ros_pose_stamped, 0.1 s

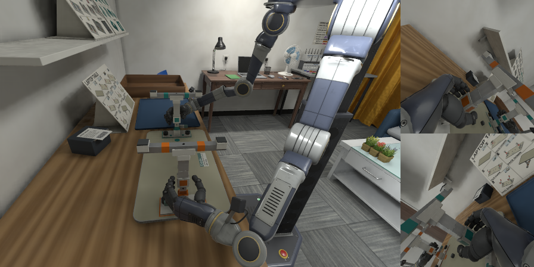R 501 -152 911, -4 100 0, 100 4 0, 49, tips 15 15 124, 21 79 126, 4 79 125, -12 79 121, -28 81 109. L 473 271 912, 11 -99 -1, -99 -11 0, 48, tips 15 -15 124, 21 -79 126, 4 -79 125, -12 -79 122, -27 -81 109. Base. Camera 482 657 1298, -11 -86 -51, -99 9 5
right_pose: {position: {x: 0.5014, y: -0.1518, z: 0.9106}, orientation: {x: -0.491, y: -0.508, z: -0.490, w: 0.510}}
right_gripper: {position: 0.0485}
right_thumb: {thumb_x: 0.0149, thumb_y: 0.0153, thumb_z: 0.1243}
right_index: {index_x: 0.0210, index_y: 0.0785, index_z: 0.1256}
right_middle: {middle_x: 0.0040, middle_y: 0.0791, middle_z: 0.1251}
right_ring: {ring_x: -0.0122, ring_y: 0.0788, ring_z: 0.1212}
right_little: {little_x: -0.0278, little_y: 0.0811, little_z: 0.1092}
left_pose: {position: {x: 0.4728, y: 0.2705, z: 0.9117}, orientation: {x: 0.531, y: -0.473, z: 0.525, w: 0.469}}
left_gripper: {position: 0.0483}
left_thumb: {thumb_x: 0.0152, thumb_y: -0.0153, thumb_z: 0.1241}
left_index: {index_x: 0.0207, index_y: -0.0786, index_z: 0.1257}
left_middle: {middle_x: 0.0041, middle_y: -0.0787, middle_z: 0.1254}
left_ring: {ring_x: -0.0122, ring_y: -0.0794, ring_z: 0.1218}
left_little: {little_x: -0.0274, little_y: -0.0809, little_z: 0.1094}
base: {forward: 0.0000, left: 0.0000, turn_left: 0.000}

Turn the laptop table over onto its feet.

right_pose: {position: {x: 0.5018, y: -0.1493, z: 0.9097}, orientation: {x: -0.491, y: -0.505, z: -0.491, w: 0.513}}
right_gripper: {position: 0.0487}
right_thumb: {thumb_x: 0.0150, thumb_y: 0.0151, thumb_z: 0.1243}
right_index: {index_x: 0.0210, index_y: 0.0786, index_z: 0.1255}
right_ring: {ring_x: -0.0122, ring_y: 0.0790, ring_z: 0.1212}
right_little: {little_x: -0.0270, little_y: 0.0814, little_z: 0.1091}
left_pose: {position: {x: 0.4735, y: 0.2680, z: 0.9113}, orientation: {x: 0.531, y: -0.472, z: 0.525, w: 0.469}}
left_gripper: {position: 0.0480}
left_thumb: {thumb_x: 0.0152, thumb_y: -0.0152, thumb_z: 0.1241}
left_index: {index_x: 0.0207, index_y: -0.0787, index_z: 0.1257}
left_middle: {middle_x: 0.0041, middle_y: -0.0779, middle_z: 0.1254}
left_ring: {ring_x: -0.0122, ring_y: -0.0796, ring_z: 0.1218}
left_little: {little_x: -0.0273, little_y: -0.0811, little_z: 0.1094}
base: {forward: 0.0000, left: 0.0001, turn_left: 0.000}
